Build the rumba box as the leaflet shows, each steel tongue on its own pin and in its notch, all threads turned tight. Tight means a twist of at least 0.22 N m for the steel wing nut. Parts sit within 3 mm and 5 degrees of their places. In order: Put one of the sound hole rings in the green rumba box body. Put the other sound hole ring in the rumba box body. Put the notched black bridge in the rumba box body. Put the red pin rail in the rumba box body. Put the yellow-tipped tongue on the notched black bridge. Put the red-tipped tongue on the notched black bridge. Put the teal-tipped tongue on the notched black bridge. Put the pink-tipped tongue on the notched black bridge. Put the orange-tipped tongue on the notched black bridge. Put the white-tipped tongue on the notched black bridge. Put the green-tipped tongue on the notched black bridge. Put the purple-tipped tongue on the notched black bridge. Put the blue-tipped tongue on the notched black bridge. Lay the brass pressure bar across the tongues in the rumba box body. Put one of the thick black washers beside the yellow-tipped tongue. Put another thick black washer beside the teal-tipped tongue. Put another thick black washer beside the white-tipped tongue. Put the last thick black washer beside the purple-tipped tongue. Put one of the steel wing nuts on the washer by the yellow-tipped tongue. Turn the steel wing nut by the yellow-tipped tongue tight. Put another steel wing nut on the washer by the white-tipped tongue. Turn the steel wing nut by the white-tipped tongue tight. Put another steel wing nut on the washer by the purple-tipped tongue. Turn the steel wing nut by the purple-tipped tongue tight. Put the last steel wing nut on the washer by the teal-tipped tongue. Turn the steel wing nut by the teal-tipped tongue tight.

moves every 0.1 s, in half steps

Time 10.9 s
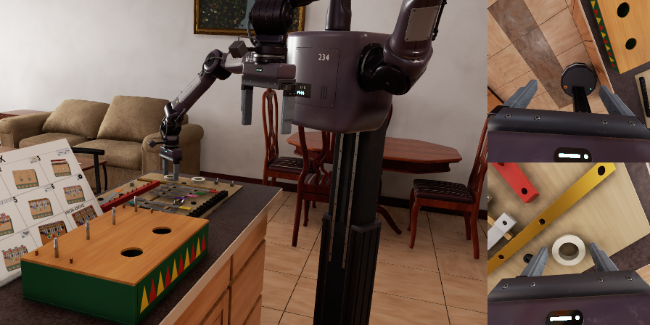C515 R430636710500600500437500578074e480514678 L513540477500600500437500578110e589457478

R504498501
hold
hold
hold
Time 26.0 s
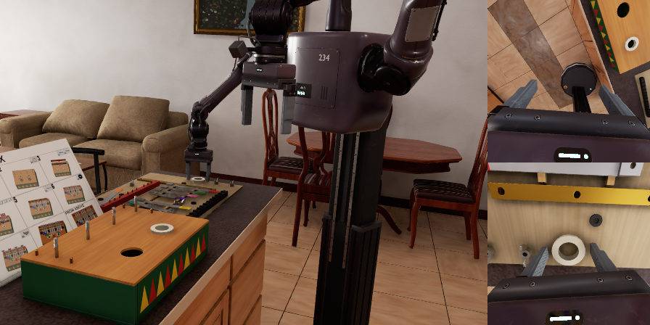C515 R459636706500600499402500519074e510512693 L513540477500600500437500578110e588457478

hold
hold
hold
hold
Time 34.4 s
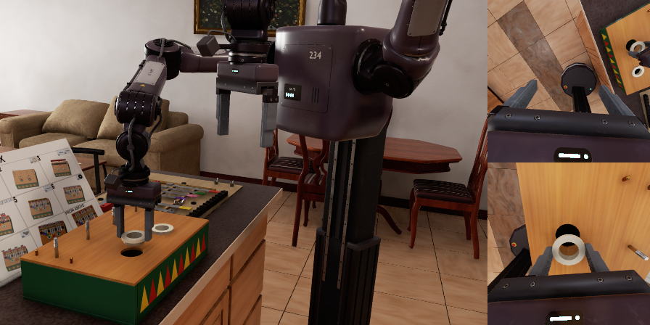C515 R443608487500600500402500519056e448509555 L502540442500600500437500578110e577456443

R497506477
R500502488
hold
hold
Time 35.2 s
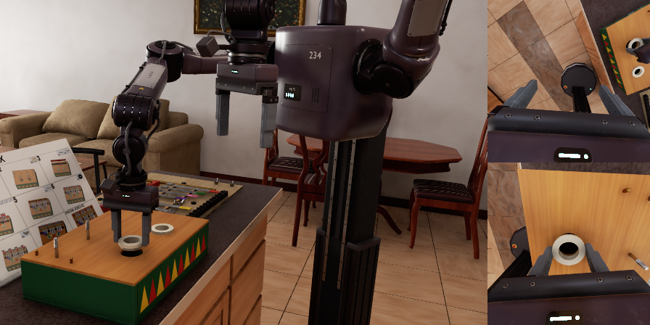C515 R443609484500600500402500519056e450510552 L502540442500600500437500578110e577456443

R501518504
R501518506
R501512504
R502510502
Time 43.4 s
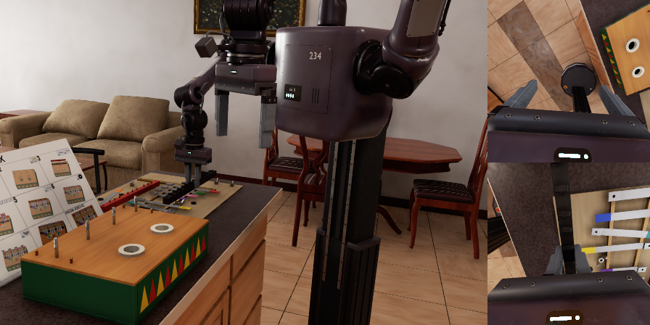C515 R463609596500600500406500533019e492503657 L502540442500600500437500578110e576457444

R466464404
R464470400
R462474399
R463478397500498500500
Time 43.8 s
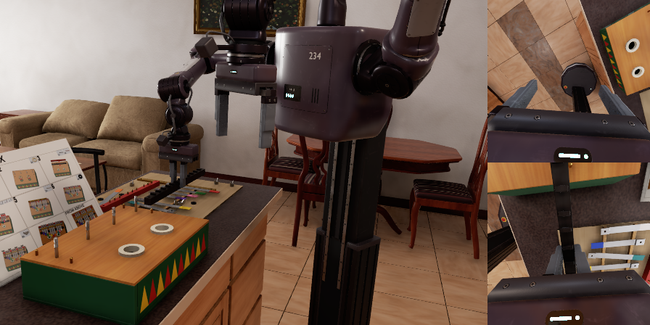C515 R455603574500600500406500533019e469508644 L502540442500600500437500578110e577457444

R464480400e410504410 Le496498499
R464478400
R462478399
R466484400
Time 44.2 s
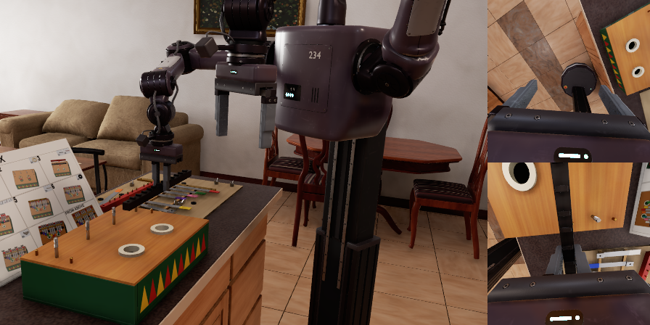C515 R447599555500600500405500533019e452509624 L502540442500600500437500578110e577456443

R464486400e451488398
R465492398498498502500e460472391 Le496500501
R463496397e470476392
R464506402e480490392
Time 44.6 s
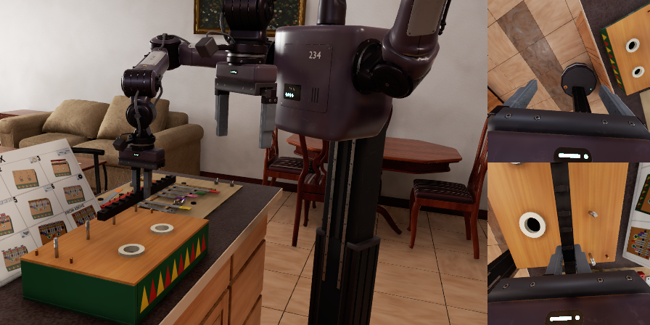C515 R437598529500600500405500532019e443505601 L502540442500600500437500578110e577456444

R466516404e489492387
R467528410e496500392
R469534421 Le492502499
R480538444
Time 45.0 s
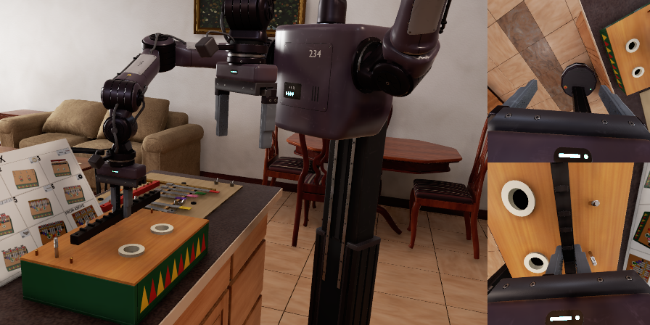C515 R430605510500600500405500532019e442505579 L502540442500600500437500578110e577455443

R490532470
R496514489
R500504500
hold
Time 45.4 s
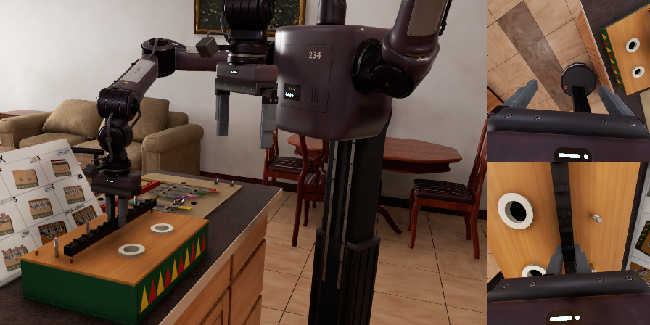C515 R428609507500600499405500532019e442508574 L502540442500600500437500578110e577456443

hold
hold
hold
hold
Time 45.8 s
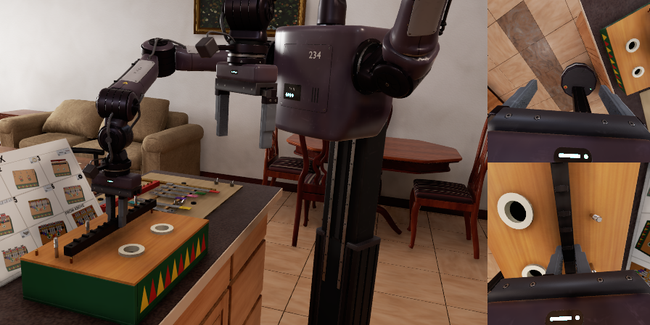C515 R428609507500600499405500532019e442508574 L502540442500600500437500578110e577456443

hold
R501498504
hold
hold
hold
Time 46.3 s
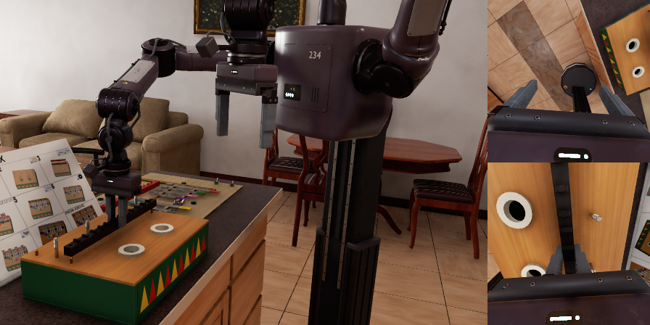C515 R428609507500600499405500532019e442508574 L502540442500600500437500578110e577456443

R504502501502500500500
R504508501504500499500
R502512500
R502514500
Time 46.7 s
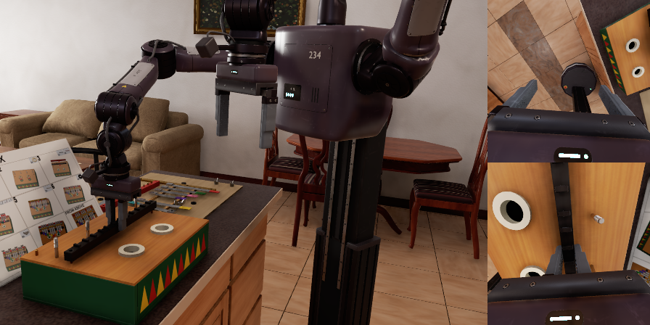C515 R428611507501600501405500532019e443510572 L502540442500600500437500578110e577456443

R502516502
R502514502
R502508502
hold
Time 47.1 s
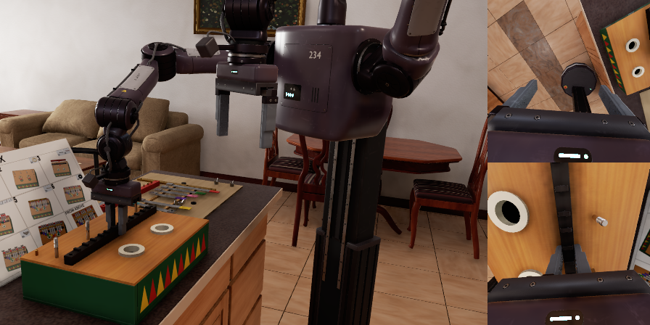C515 R428614507500600501405500532019e443511572 L502540442500600500437500578110e577456443

hold
hold
R502502502500502500515
hold
hold
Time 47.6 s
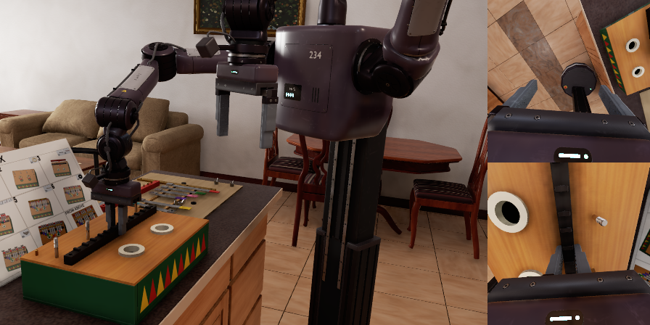C515 R428614507500600501405500532019e443511572 L502540442500600500437500578110e577456443

hold
hold
hold
hold
hold
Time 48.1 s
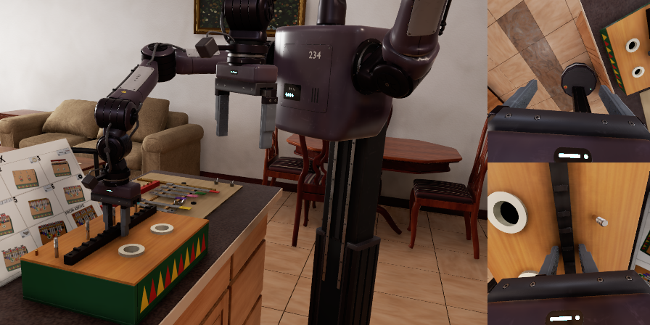C515 R428614507500600501405500532034e443511572 L502540442500600500437500578110e577456443

hold
R502472502e500482498
R503444509e497468510
R503428537e494462538 Le492502501
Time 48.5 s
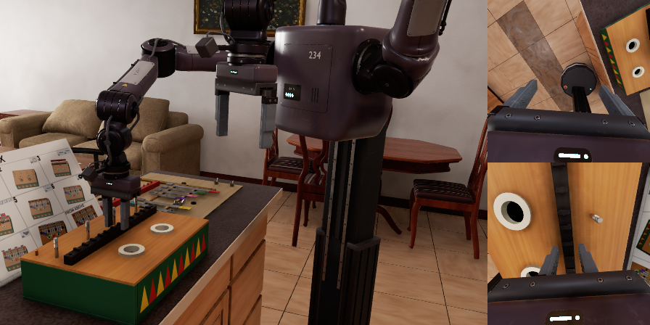C515 R428608508500600501405500533034e442508573 L502540442500600500437500578110e577456443

R506430568
R506448592
R504470606500500500506
R502486609
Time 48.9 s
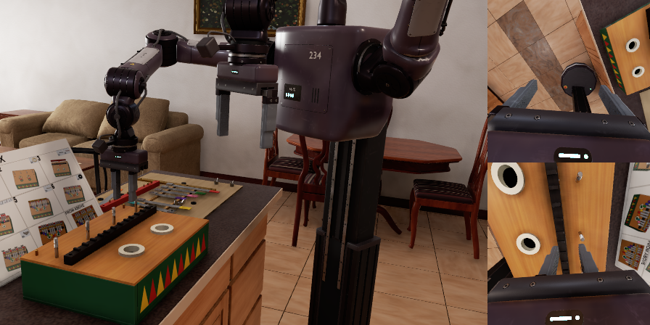C515 R429597526500600501405500533034e442502594 L502540442500600500437500578110e577456443

R502492609
R502496607
R500496607e533502592
R498504609e538504587
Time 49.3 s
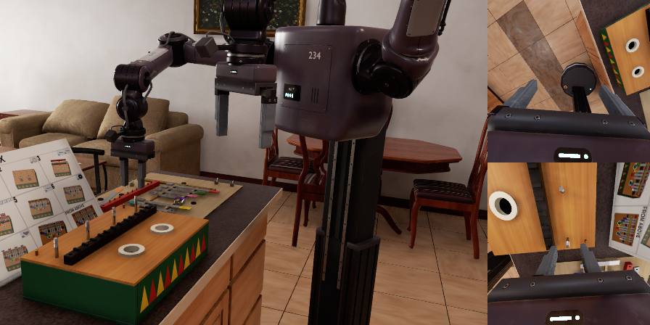C515 R429596550500600501405500532040e448502617 L502540442500600500437500578110e577456443

R496510607500502500500
R492520606
R489528603
R483532601
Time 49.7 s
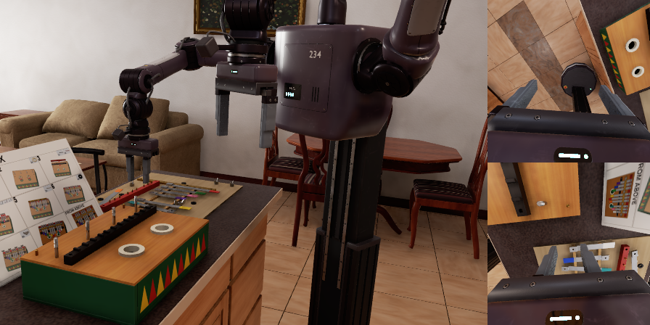C515 R427599571500600500406500533040e459506634 L502540442500600500437500578110e577456443

R481532600
R481532600
R479532598
R477532598e529510523
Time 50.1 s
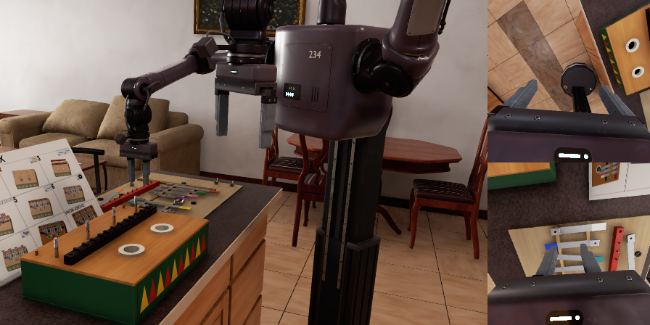C515 R422608596500600500406500533040e469508644 L502540442500600500437500578110e577456443

R473532599500502502500e524510516
R471532597e515506510
R471532597e504502503
R469532597
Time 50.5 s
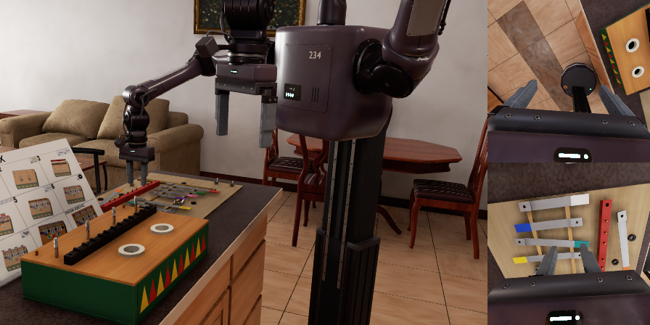C515 R415616618500600500406500534040e473510647 L502540442500600500437500578110e577456443

R467532596
R466532594
R466530592
R472524579
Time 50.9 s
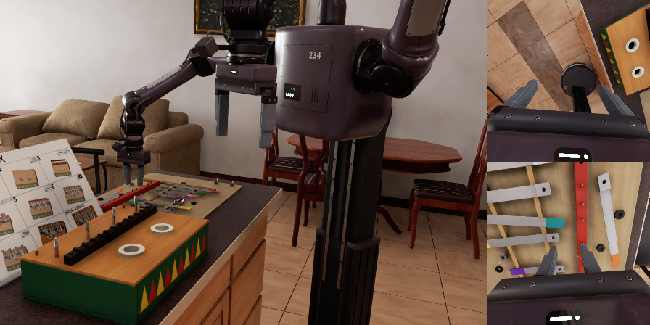C515 R407623639500600500406500534040e468510643 L502540442500600500437500578110e577456443

R479518560
R489508531
R500500510
hold
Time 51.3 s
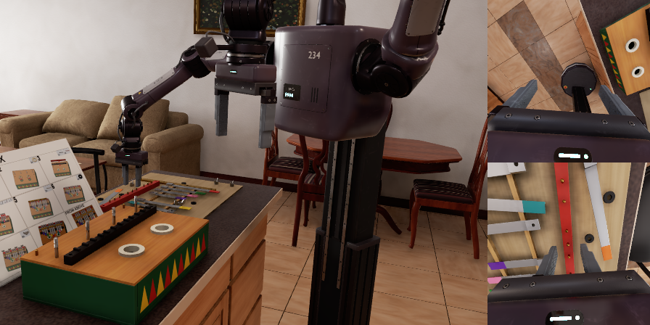C515 R404626647500600500406500534040e464510640 L501540442500600500437500578110e577456443

hold
hold
hold
R502498498
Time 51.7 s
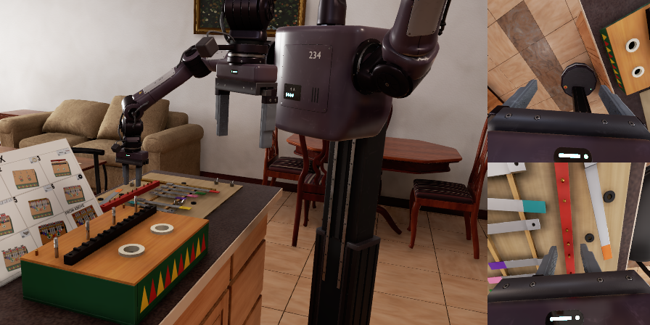C515 R404626647500600500406500534040e465510640 L502540442500600500437500578110e577456443

hold
R505496497
hold
hold
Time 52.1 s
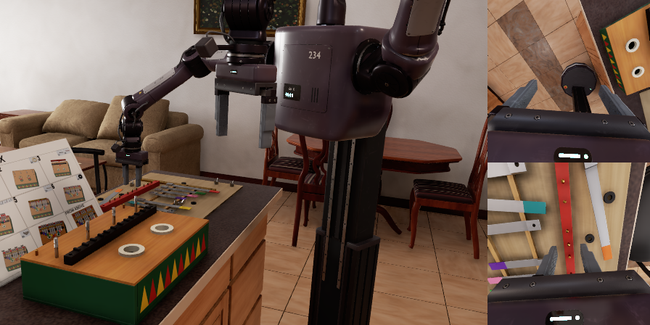C515 R404626647500600500406500534040e465510640 L502540442500600500437500578110e577456443

hold
R502516500
R504536501
R504544503500502500500
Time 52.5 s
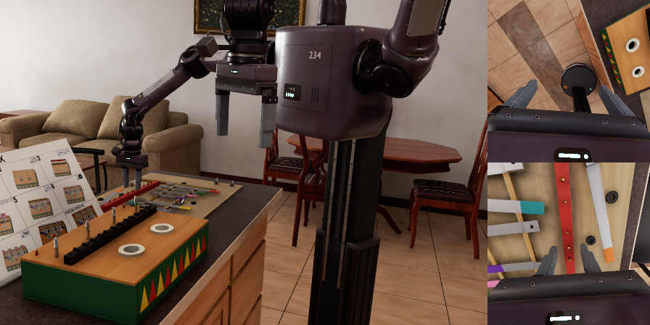C515 R404630647500600500406500534040e462511638 L502540442500600500437500578110e577456443

R504538501e481524477
R504524499e490522486
R506510501
hold
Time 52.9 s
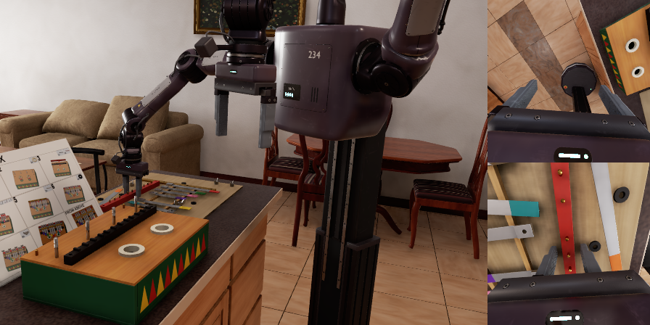C515 R404637647500600500406500535040e460515635 L501540442500600500437500578110e577456443

hold
R502498498500500500460
hold
R502498500
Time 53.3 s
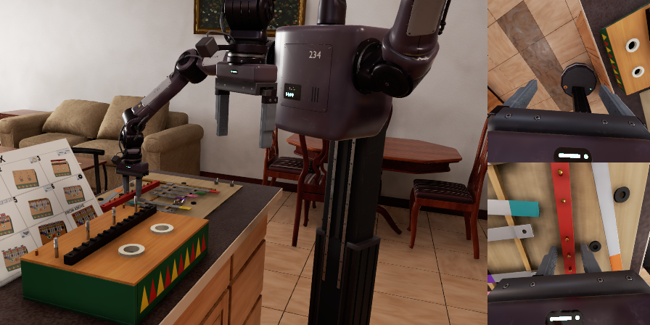C515 R404637647500600500406500535040e460515635 L502540442500600500437500578110e577456443

hold
hold
hold
hold
hold
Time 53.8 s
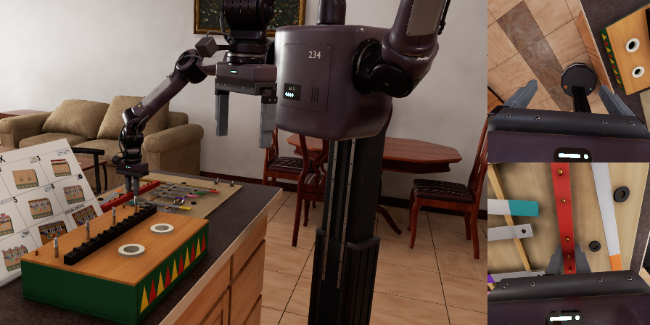C515 R404637647500600500406500535019e460515635 L502540442500600500437500578110e577456443

hold
R509482493
R520466487
R547460473
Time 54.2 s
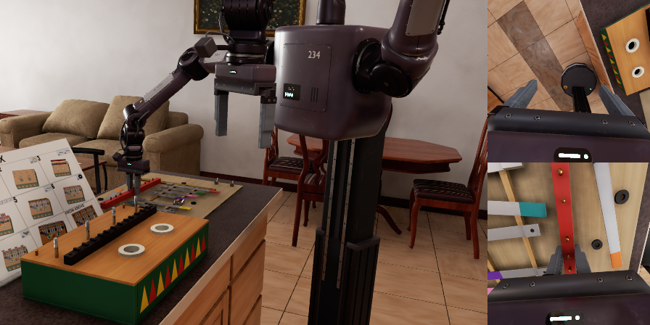C515 R405634646500600500406500535019e463513638 L501540442500600500437500578110e577456443

R575462457
R589462445
R592464441
R592464439498498500500e563486538
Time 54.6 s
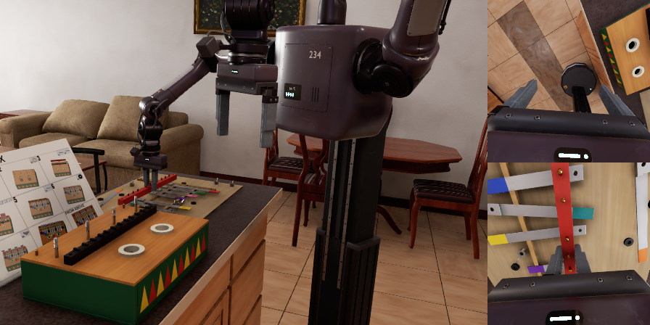C515 R425625633499600500406499535019e477506650 L502540442500600500437500578110e577456443

R590466439e562490534
R590466439
R590464439
R590464439
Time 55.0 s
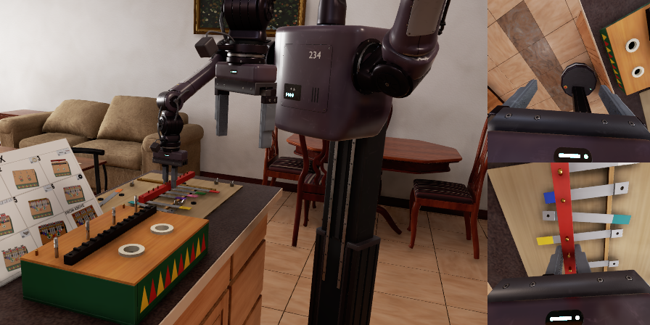C515 R445617620499600500406499534019e491503656 L502540442500600500437500578110e577456443

R587464434e533496511
R583464430500498498500
R578462427
R572464422
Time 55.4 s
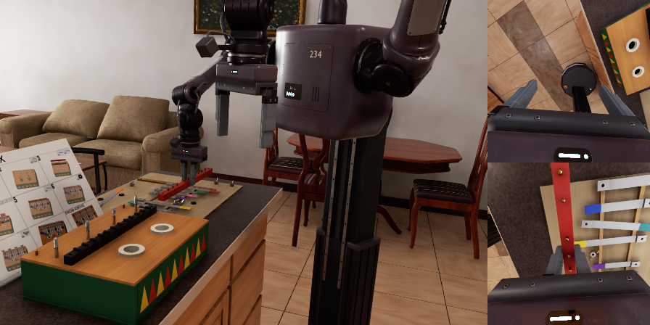C515 R462609604500600500406499534019e496501658 L502540442500600500437500578110e576456443

R563466414e463514488
R546472406e429522473
R527476399e396530452
R500478395500498500500
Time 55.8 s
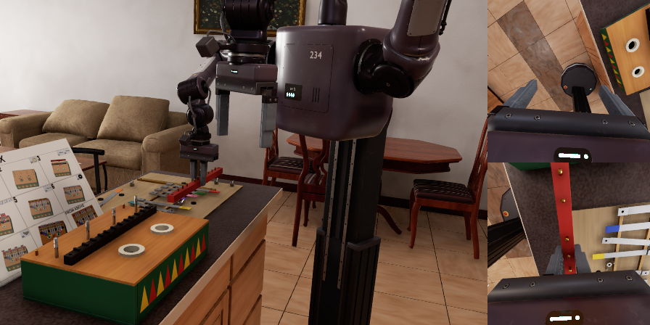C515 R470604586500600500406500533019e482506652 L502540442500600500437500578110e576456443

R477480395
R466480402
R460480405
R453480408
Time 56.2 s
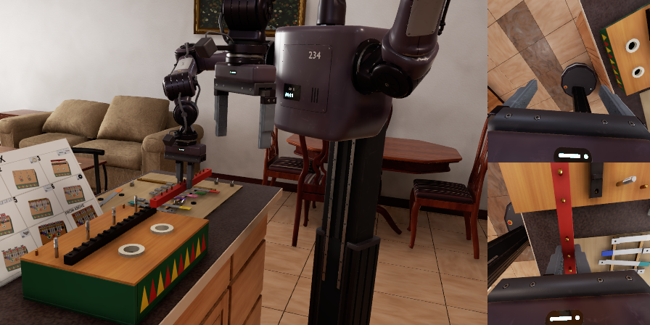C515 R461600561500600500406500533019e458510633 L501540442500600500437500578110e577456443

R447482411
R438482414e450488416
R430484417498498500500e456470415
R420486423e466464416 Le494500501
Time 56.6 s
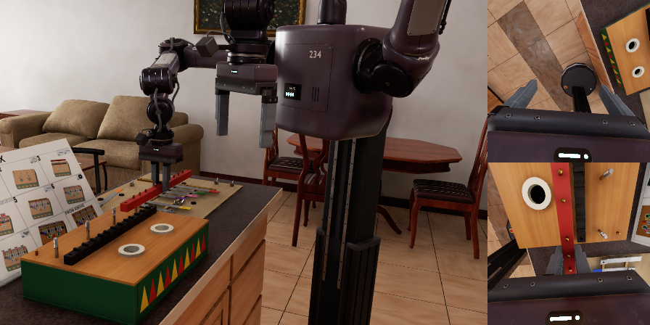C515 R446596542501600500405501532019e447507614 L502540442500600500437500578110e577456443

R415490431e476466420
R415496435500500502500e480476418 Le494504501
R412500436e484488419
R414508437
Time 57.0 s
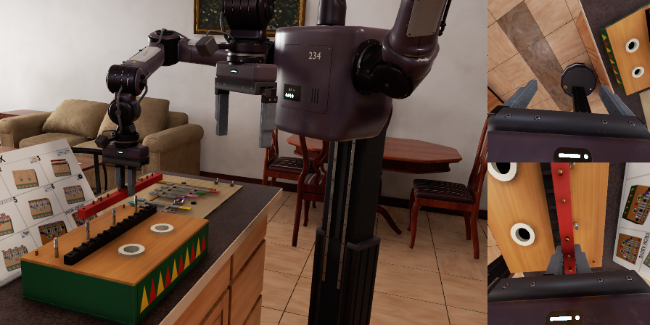C515 R429596529500600500405500532019e443501597 L502540442500600500437500578110e577456444

R414516439
R419530443
R430546451
R454548469
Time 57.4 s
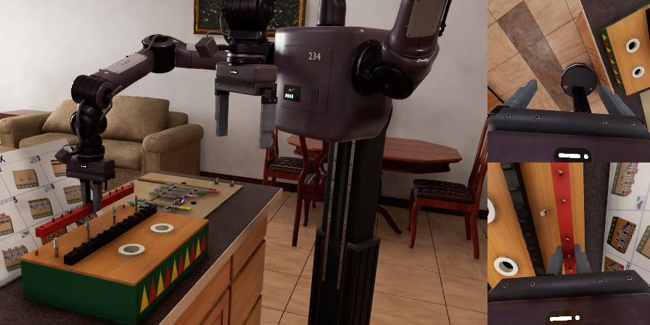C515 R410603516501600500405501532019e442506578 L502540442500600500437500578110e577456444

R476540486
R494524499
hold
hold
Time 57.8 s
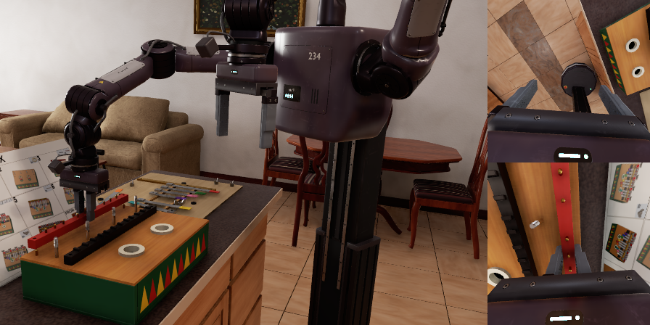C515 R407609514500600500405500532019e443509573 L502540442500600500437500578110e577456443

hold
hold
hold
R502500502
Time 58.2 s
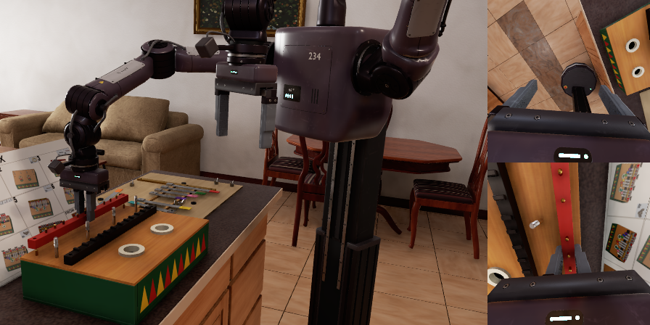C515 R407609514500600500405500532019e443509573 L502540442500600500437500578110e577456444

hold
hold
hold
R504496503
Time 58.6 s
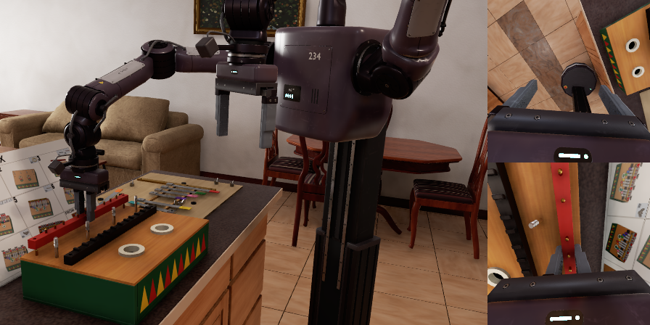C515 R407609515500600500405500532019e443510573 L502540442500600500437500578110e577456444

hold
R504500501
R504506503502500500500
R504510503
R504512501
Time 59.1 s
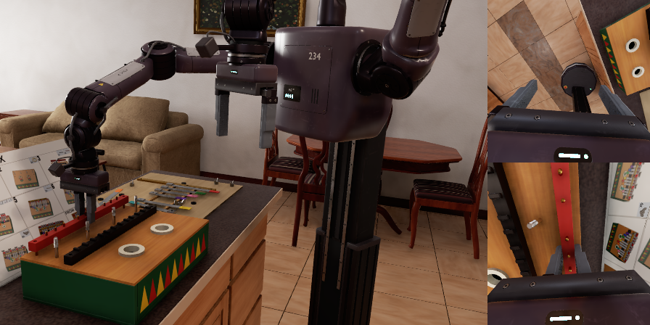C515 R407610515500600501405500532019e443510572 L502540442500600500437500578110e577456444

R504514501
R502520500
R502514500
R502504500
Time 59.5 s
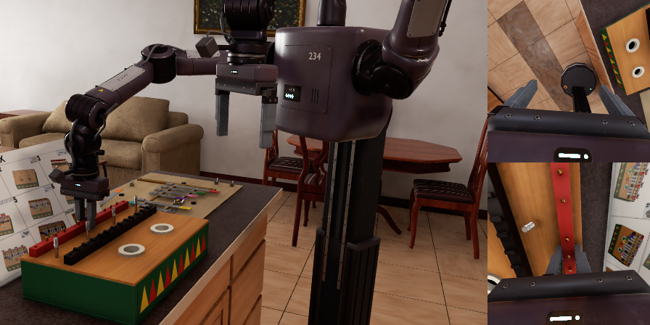C515 R407614515500600501405500532019e443512571 L502540442500600500437500578110e577456444

hold
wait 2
R502502500500498500515
hold
hold
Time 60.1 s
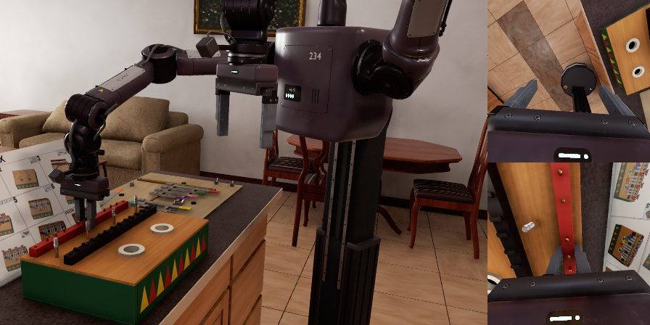C515 R407614515500600501405500532019e443512571 L502540442500600500437500578110e577457444

hold
hold
hold
hold
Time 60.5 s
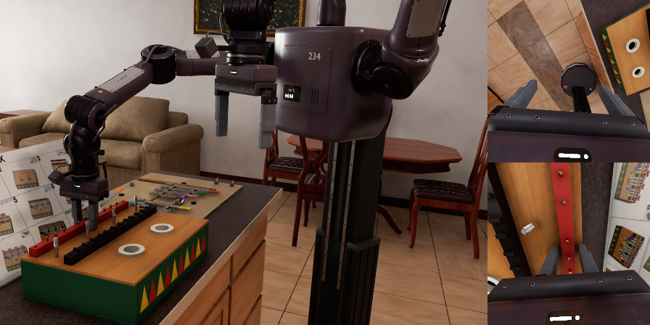C515 R407615514500600501405500531034e443513571 L502540442500600500437500578110e577457444

hold
hold
R504496503
hold
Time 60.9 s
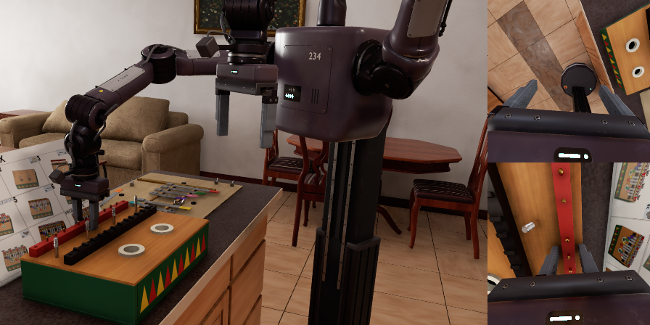C515 R407614515500600501405500531034e443513571 L502540442500600500437500578110e577456444

hold
hold
R504468503
R505440509e498466512
R513424532e492454541
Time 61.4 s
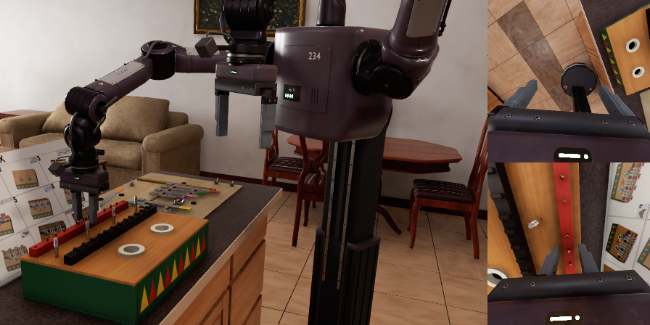C515 R407608515500600501405500531034e442509574 L502540442500600500437500578110e577456443

R523428560e491458573
R530446585e498470595
R534468600500502500504e505482602
R533484606
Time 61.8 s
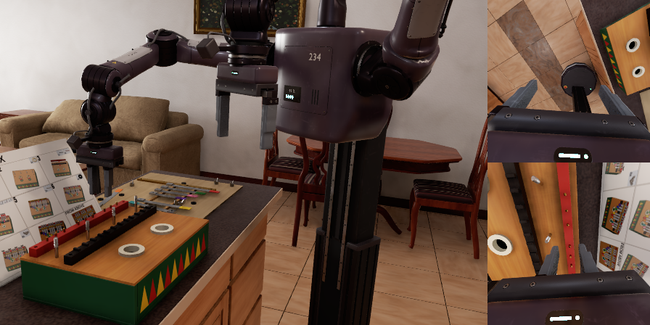C515 R413596532499600501405499532034e442501595 L502540442500600500437500578110e577457444

R531492604
R531502606
R527502605
R520512606
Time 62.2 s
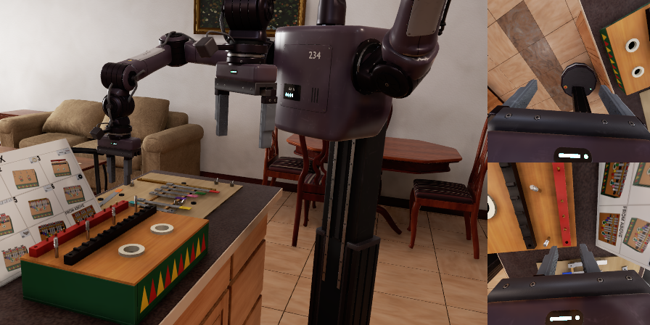C515 R419596555499600501405499532038e449503618 L502540442500600500437500578110e577456443

R517524606
R513534605500500498500
R507538602
R503538600
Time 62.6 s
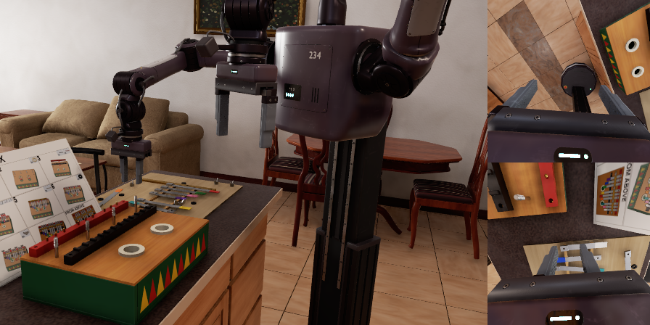C515 R421602576500600500405500532038e460507635 L502540442500600500437500578110e577456443

R501538601
R499538601
R497538601500500502500
R493538600
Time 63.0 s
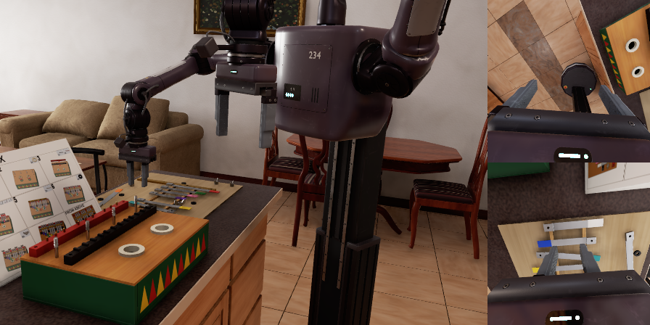C515 R420612601500600500405500532038e470509644 L502540442500600500437500578110e577456443

R489538599
R487538599500500500500
R487536597
R490530583
